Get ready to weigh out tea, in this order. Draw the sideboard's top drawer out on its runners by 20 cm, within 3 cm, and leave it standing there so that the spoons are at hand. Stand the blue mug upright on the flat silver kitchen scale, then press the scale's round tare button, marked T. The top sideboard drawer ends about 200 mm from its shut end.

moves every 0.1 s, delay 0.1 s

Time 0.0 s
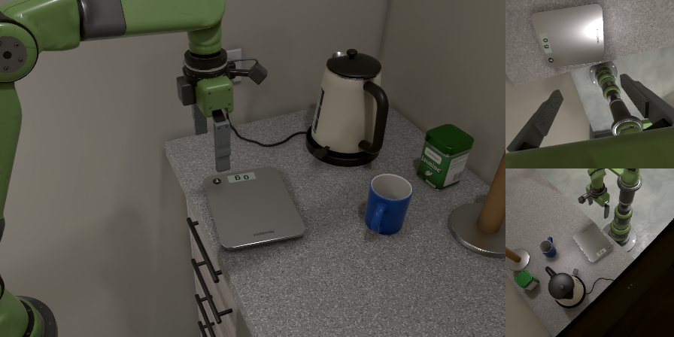C539 R480630419500600500539500408104

hold
R497505501499497498500
R492513503498492494500
R488520504495489490500
R487523504492487488500
R488522504489487487500
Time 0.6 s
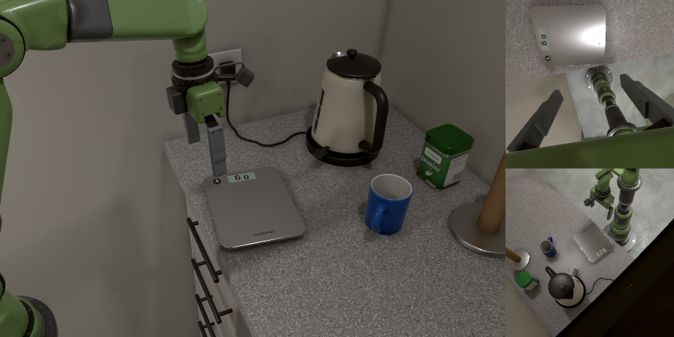C539 R477636420511599494549490414104

R488521505488487488500
R487519506488487489500
R486519507488486490500
R485520507488486490500
R484522507489485490492
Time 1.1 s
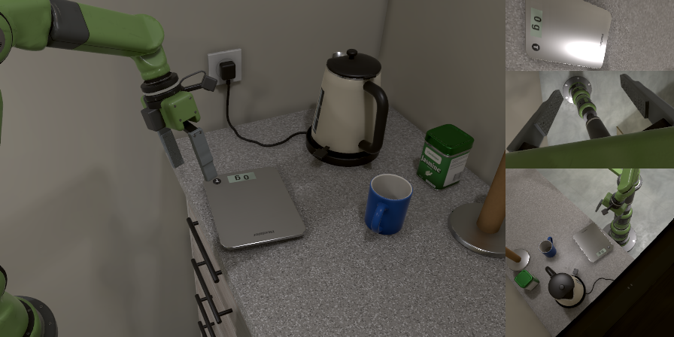C539 R471645423530593481562466429104

R483523507490484491500
R483523506490484491480
R484525505491483491500
R485526504493482491486
R486526503495482492500
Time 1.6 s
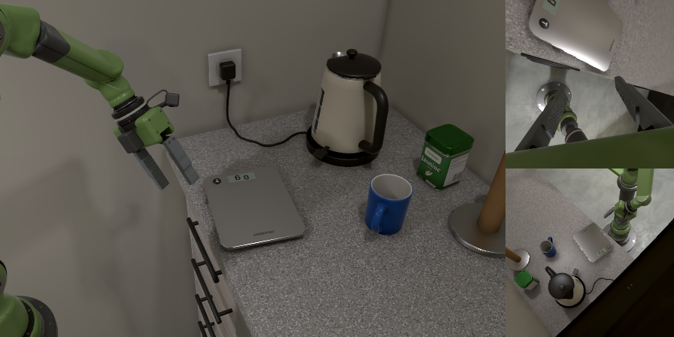C539 R463657426552582477571443458077

R487526502496481493484
R489526502497481493500
R490527502498480494485
R491527503499480495500
R492527503499481496486
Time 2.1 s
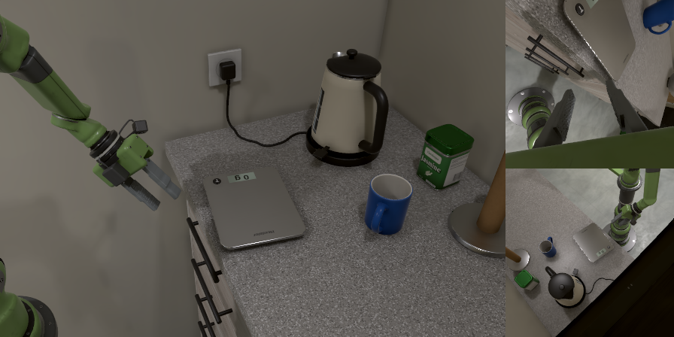C539 R458669427566575491573434482051

R492527503499482497500
R493527503498483497493
R495527504498484497500
R498526506499485496500
R500527508499486495500
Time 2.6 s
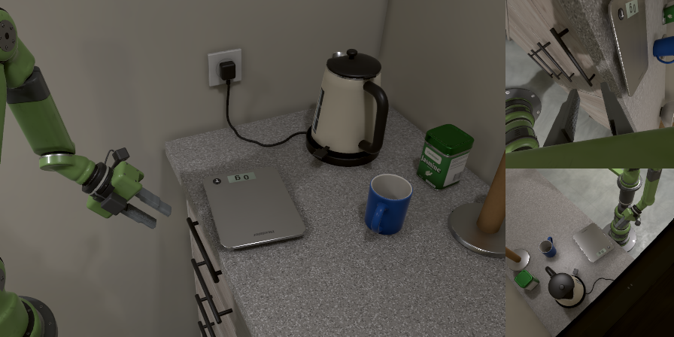C539 R455683429570570510570429507036

R502527511500486494500
R504529514500487493500
R505531516502487491500
R506531517503488490500
R505528514504489490500
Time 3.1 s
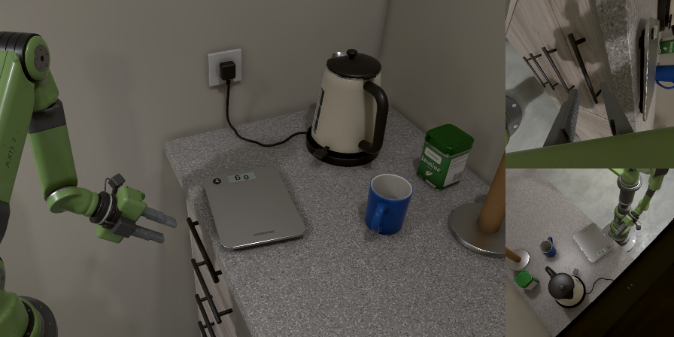C539 R457696434575562524559421519036

R504519510503493493500
R502509505501496496500
hold
hold
R501501500
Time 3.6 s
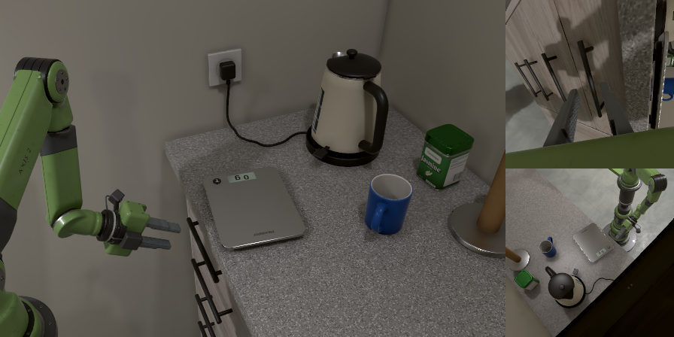C539 R458702438577554533550416522036

R506504502
R513509505
R521514509
R526518511
R526518511
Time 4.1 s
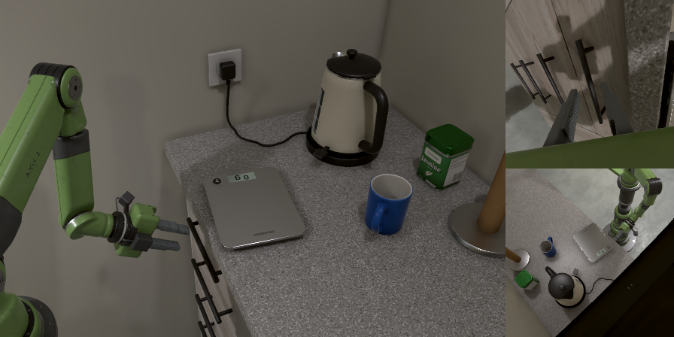C539 R465707441577554533550416522036

R523516510
R518513508
R514510507
R508506503
hold
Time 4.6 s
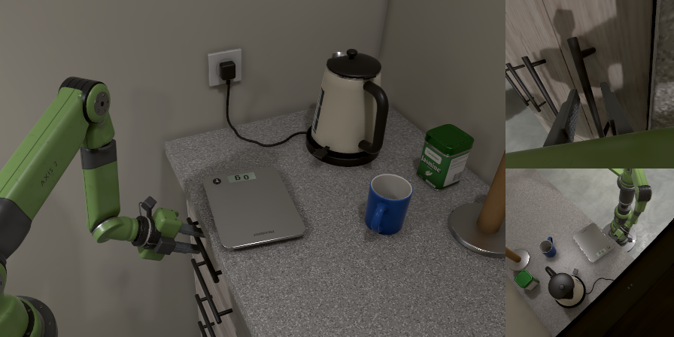C539 R473713444577555533550416522036

R500500500
R500499500501500500464
hold
R500500500500500500500
hold
hold
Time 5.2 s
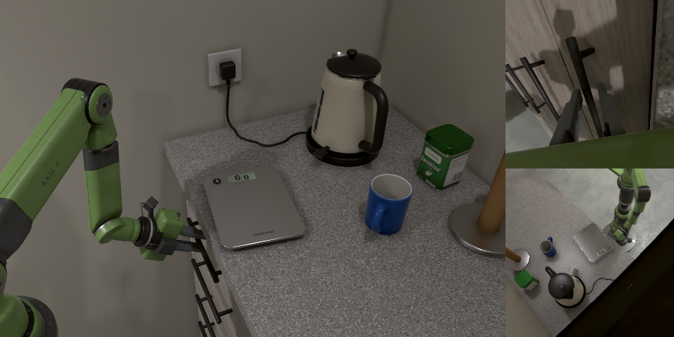C539 R474713444577554533550416521014

hold
R499499500500500500500
R492500497499500503500
R482501492497500507500
R466502485494500513500
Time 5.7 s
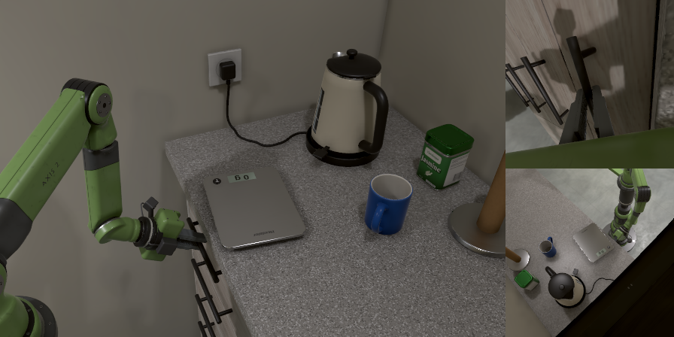C539 R473714444576556532552417522012

R452503479492500517500
R445503476491499520500
R447504477491499521500
R448504477491499520500
R448504477491500520500
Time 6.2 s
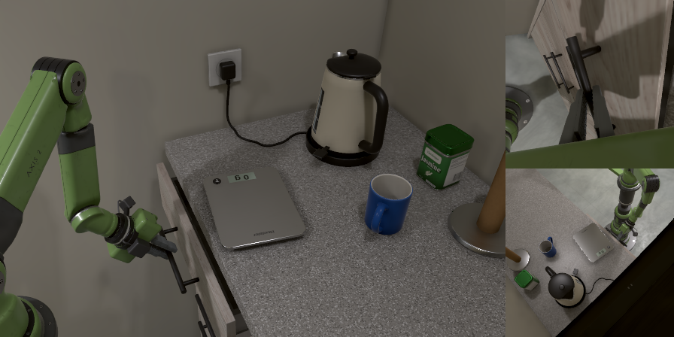C539 R454715436559577525571436530012

R448504477491500520500
R449504477490500520500
R453503479491499518500
R462503483493499515500
R478502489496499509500
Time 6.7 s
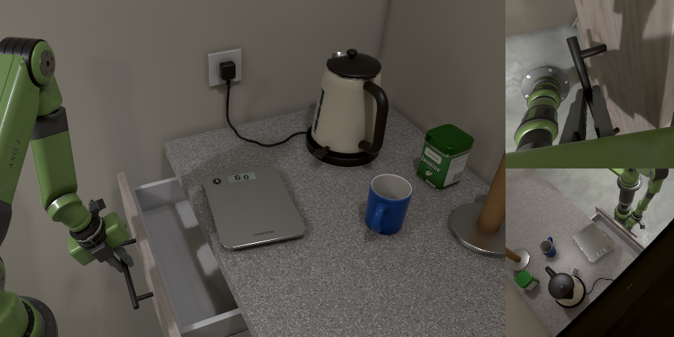C539 R428716425530595513587468537012

R491502495
hold
hold
R500501499499500501516
hold
hold
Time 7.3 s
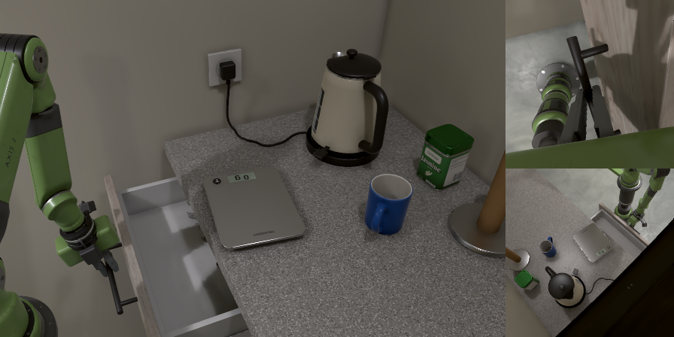C539 R424716423524596511589474537011

hold
hold
hold
R500499501
R497490502500500501500
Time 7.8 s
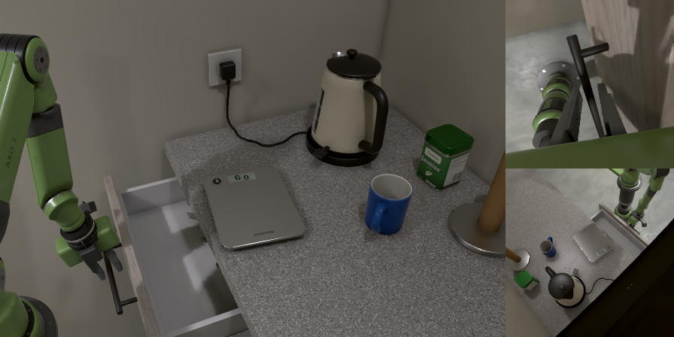C539 R424716423523597510589475538028

R494479503500499502500
R493470503501499502500
R495468502
R499469502502500501500
R502471502502500500500
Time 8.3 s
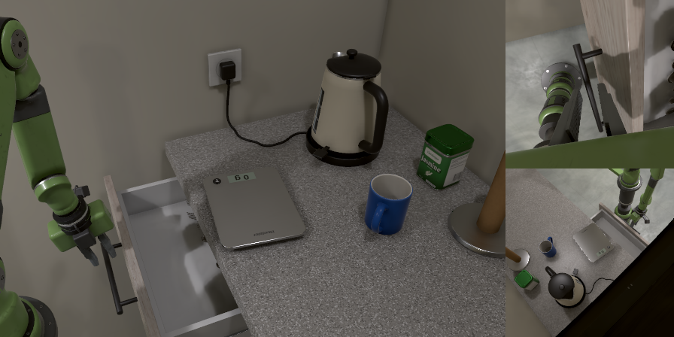C539 R421705424521597511589476538028

R504474501502500499500
R504477501502501498500
R510479500503503498500
R518480500503505498500
R532477501505509497500
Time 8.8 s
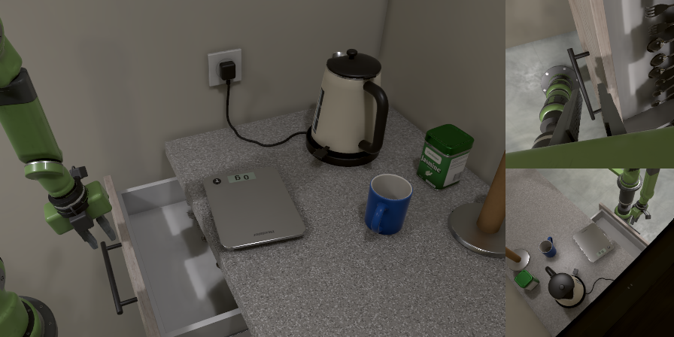C539 R425692424524596515590472534028

R543472504507514496500
R550468505509517496500
R552467505510517496500
R553466505511517496500
R554466505511518496517
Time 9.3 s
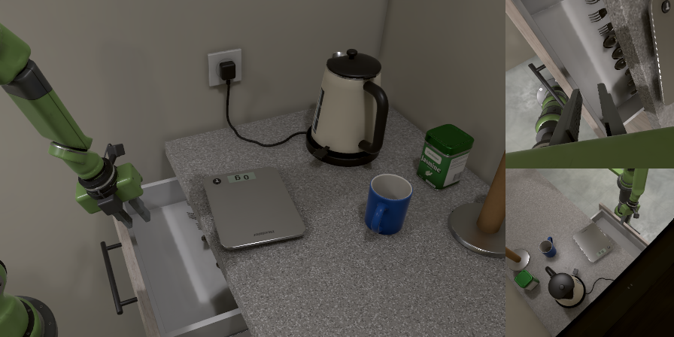C539 R446679426533592521593465509028

R556468504510518496500
R558470504510518496538
R558474502509518497500
R559476502509518498537
R560481500508518499500
